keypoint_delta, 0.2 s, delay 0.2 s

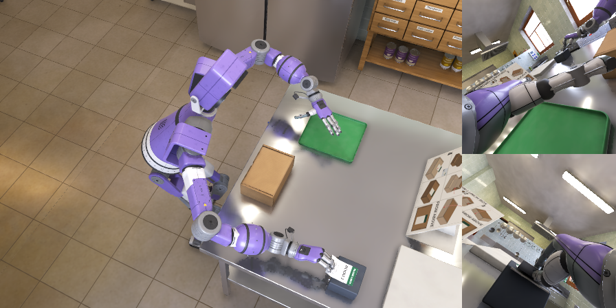R 332 1655 617, 74 57 -36, 51 -82 -24, 0, tips 15 40 123, 21 51 125, 4 52 125, -12 49 122. L 383 1679 1289, 17 93 -33, -42 37 83, 96, tips 122 -2 32, 29 -147 92, 1 -148 107, -16 -141 102. Base. Camera 1753, -2 82 57, 100 3 0

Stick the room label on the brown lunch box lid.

R516458492497504501502497499t502511496i499494498m501497498r500498499 L500500500t500501500i499500501m500499501 B500500500
